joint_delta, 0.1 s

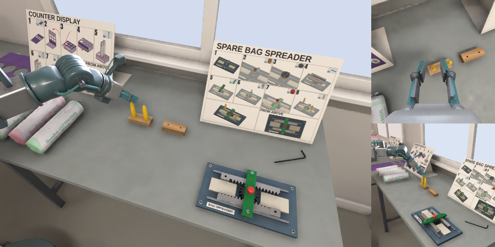R joints 35 92 58 58 12 -55 160, 656 -377 125, 59 -20 -78, -32 -95 0, 34. Torso joints 591. Base. Camera 178 -721 617, 64 18 -75, 29 -96 2

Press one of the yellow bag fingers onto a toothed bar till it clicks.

R500500500500501500500500
